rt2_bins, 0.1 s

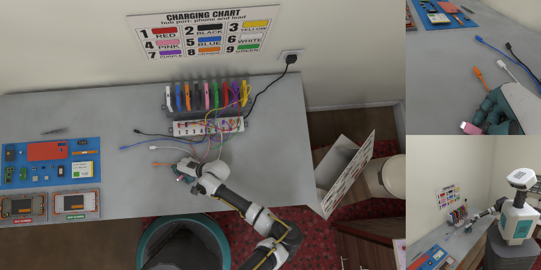R 307 -336 816, -6 46 -88, 99 10 -1, 5, tips 18 32 106, 18 61 107, 6 44 74, -10 40 66, -21 39 60. Base. Camera 206 -383 2091, 13 -11 -99, -69 -72 -1

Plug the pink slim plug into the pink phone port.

0 128 128 128 129 128 128 255 128 130 128 128 126 128 128 128 128 128 128 128 128 128 128 128 128 128
